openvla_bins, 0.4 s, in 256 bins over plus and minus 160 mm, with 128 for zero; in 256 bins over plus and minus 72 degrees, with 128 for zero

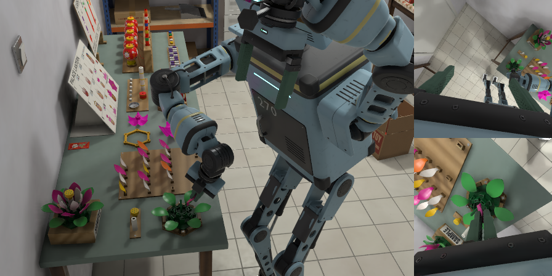R -37 186 1395, -33 62 71, 78 60 -17, 5. L 98 -93 803, -18 86 49, -52 -50 69, 110. Base. Camera 1084, 0 -81 -59

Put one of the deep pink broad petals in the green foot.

133 146 134 128 119 122 0 128 128 128 128 128 128 255 128 128 128
